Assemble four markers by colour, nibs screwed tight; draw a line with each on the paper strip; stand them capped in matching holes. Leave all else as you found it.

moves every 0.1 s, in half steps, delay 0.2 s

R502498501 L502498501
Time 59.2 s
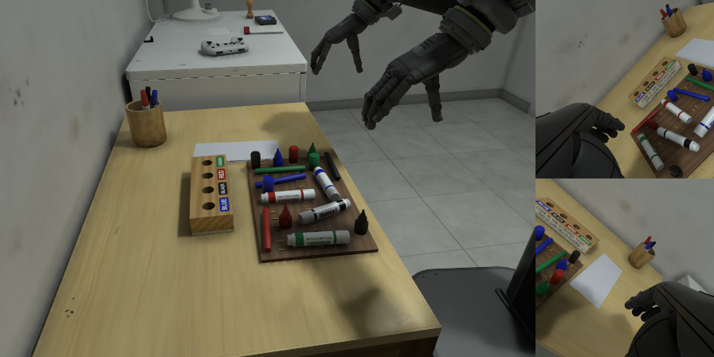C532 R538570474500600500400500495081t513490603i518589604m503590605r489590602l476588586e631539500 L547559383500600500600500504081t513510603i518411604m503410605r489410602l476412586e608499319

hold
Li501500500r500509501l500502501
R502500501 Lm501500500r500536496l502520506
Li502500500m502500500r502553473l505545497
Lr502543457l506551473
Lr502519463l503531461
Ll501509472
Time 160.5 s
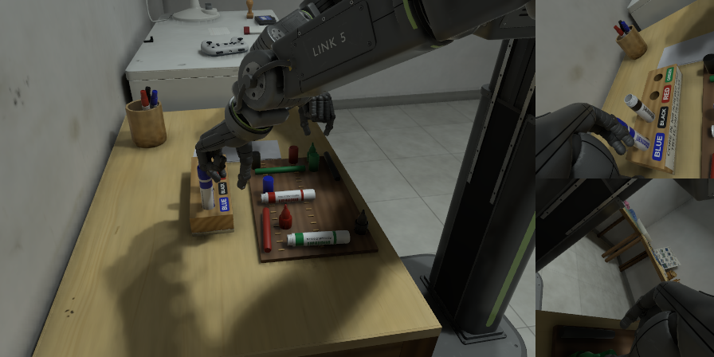C532 R525593442504594466586479453019t513517605i513562605m505537562r492534556l482533550e534546531 L484583381500600499582500442031t513482604i520439606m506439605r492466556l482468550e554502328

R514520512480438526500e467470485
R508512506487460516500e476480485
R503506504494480508500
hold
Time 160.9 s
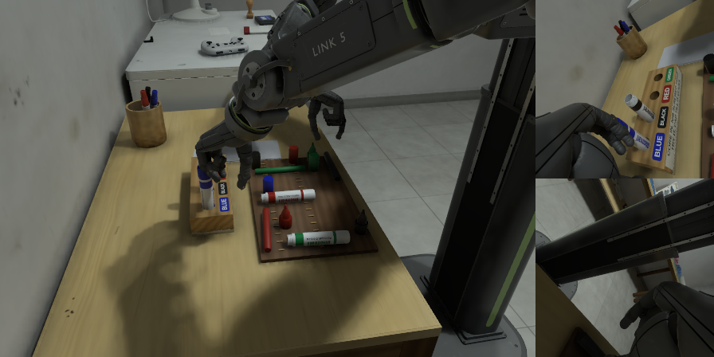C532 R531597445504588453600497501019t513517605i513562605m505537562r492534556l482533550e528540530 L484583381500600499582500442031t513482604i520439606m506439605r492466556l482468550e554502328

hold
hold
R502510501t500503500i500499500
R502522501t500505500i500496500
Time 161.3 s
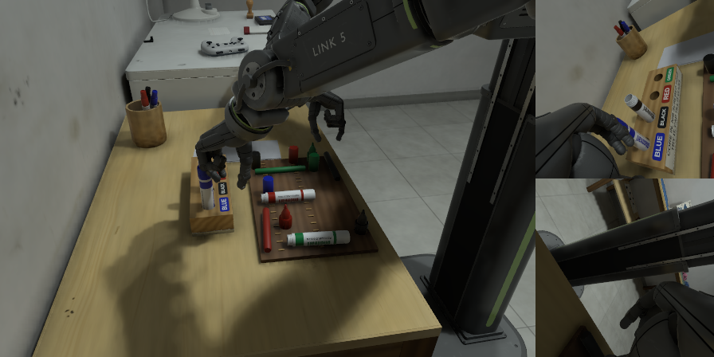C532 R531598445505587450599500510019t513517605i513562605m505537562r492534556l482533550e526538529 L484583381500600499582500442031t513482604i520439606m506439605r492466556l482468550e554502328

R502536501
R501544503i500496500
R501542503500498500500t500502500i500499500
R501532503t500506498i500495499m500500499r500500498l500500499
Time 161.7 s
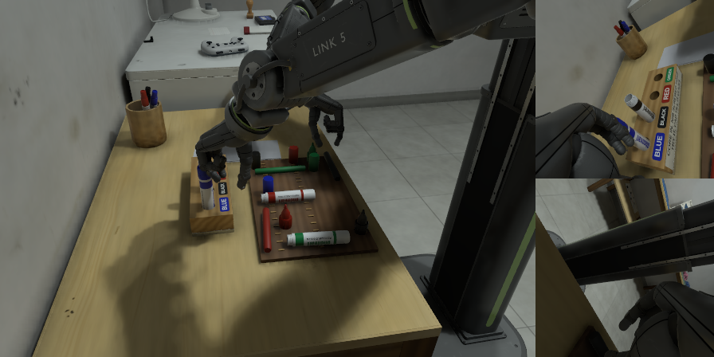C532 R531601445505587450599500510014t513521605i513559605m505537562r492534556l482533550e527540528 L484583381500600499582500442031t513482604i520439606m506439605r492466556l482468550e554502328

R502518501t500501500i500501500m500500501r499500500l500501500
Rt500504499i500497499m501500500r500500499
Rt499497501i499501501m500500501r500500501l500500501
Rt500501500i500499500l500499500
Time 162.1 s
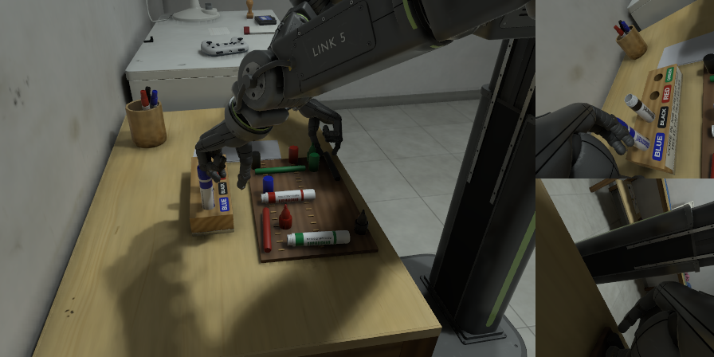C532 R531607445506587451599500511008t513525604i513556605m505537561r492534555l482533549e528542527 L484583381500600499582500442031t513482604i520439606m506439605r492466556l482468550e554502328

Rt500505499i500494499m500500498r500500499l500500498
Rt500498500i500499500m500500501r500500501l501500500
Rt500503501i500498501m500500501r500500501l500500501
R500498500500502500500t500502501i500498501r500500501l500500501
R501500498t500504500i500496500
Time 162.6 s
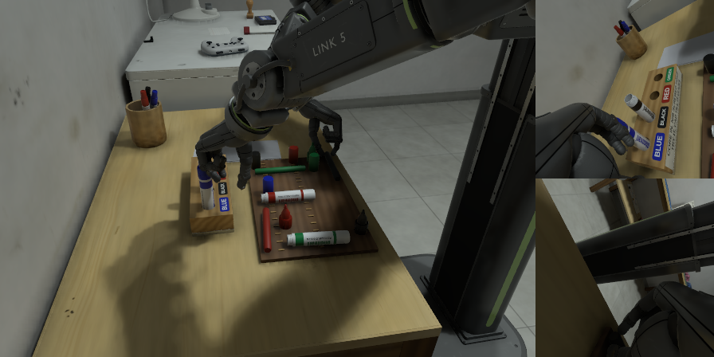C532 R531608445505587451599500511005t513527604i513553604m505536561r492534555l482533549e528542527 L484583381500600499582500442031t513482604i520439606m506439605r492466556l482468550e554502328

R501500498t500505500i501494500
Ri500498500
Rt500504498i500495498m500500499r500500499
Rt501509496i501491496m500500497r500500497l500500498
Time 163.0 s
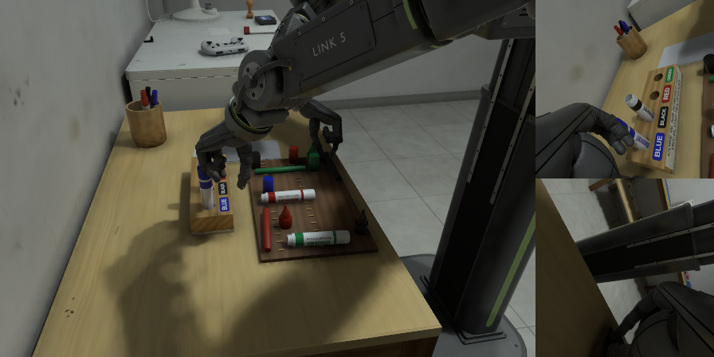C532 R531608445505587451599500510003t513529605i513551606m505537563r492534556l482533550e528542527 L484583381500600499582500442031t513482604i520439606m506439605r492466556l482468550e554502328

R502498501l501500498
R503488499500504500500m500500497
R503476499501508498500m500500497r500500498l501501498
R504462497505520494500r500500498
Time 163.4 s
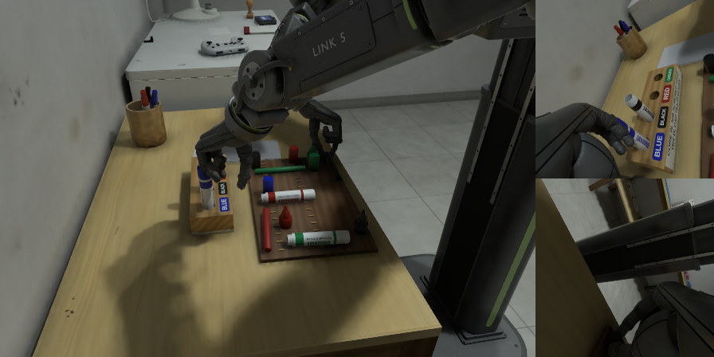C532 R531608445505587451599500510001t513530604i513550605m505537560r492534553l482533549e528542526 L484583381500600499582500442031t513482604i520439606m506439605r492466556l482468550e554502328

R505450496511540488500m500500497r500500498l500500498e502478526
R502440492517562480500e505474534
R497436485520582470500m500500497r500500498l500500498e509474536
R485434477521594464500e508476533
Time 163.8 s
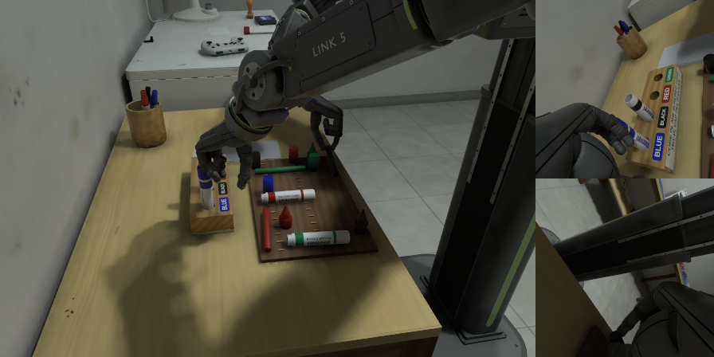C532 R531604445503588452600498503001t513530604i513550605m505537558r492534552l483534547e528540529 L484583381500600499582500442031t513482604i520439606m506439605r492466556l482468550e554502328

R473434470521600459500
R461430462518602455500m500501498r500501498l500501498
R449426456515602454500
R438424450511602452500
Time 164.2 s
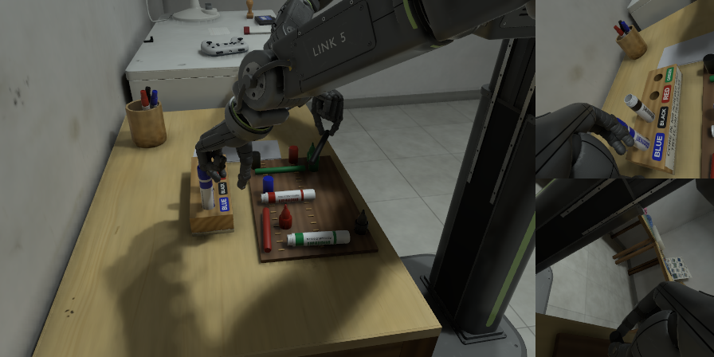C532 R528592441498593465584483449001t513530604i513550605m505537554r492534550l482534545e529536535 L484583381500600499582500442031t513482604i520439606m506439605r492466556l482468550e554502328

R427424445505602451500e479470494
R419426443500600451500r499501499
R414426440497600449500
R409430440491600448500
